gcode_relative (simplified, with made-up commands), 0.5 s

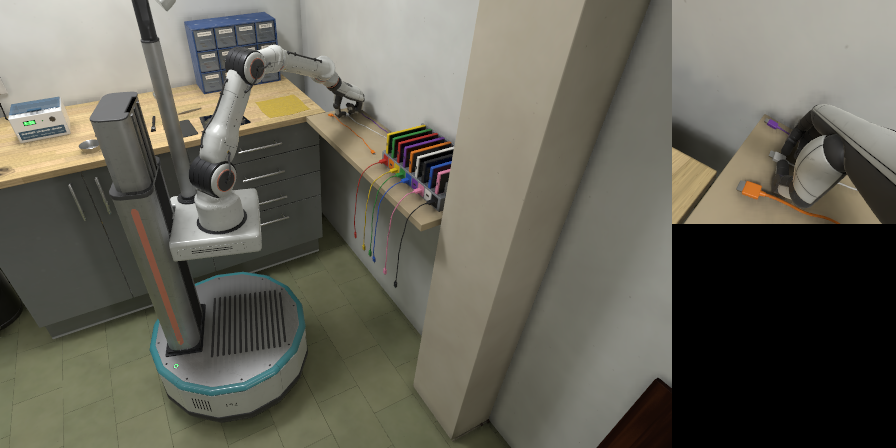R 606 522 901, 0 16 -99, 95 29 5, 0, tips 25 50 155, 26 83 157, 9 62 105, -14 57 94, -30 55 85. Base. Camera 241 -1273 1728, 13 78 -61, 98 -18 -1

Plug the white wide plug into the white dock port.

G91 G1 X-0.6 Y0.5 Z8.8 A0.0 B0.0 C0.0 S0.0
M100 (thumb) 0.7 5.3 -1.6
M100 (index) 0.6 -3.5 -0.8
M100 (middle) 0.2 0.1 -6.8
M100 (ring) 0.1 1.5 -5.7
M100 (little) 0.0 1.1 -6.0
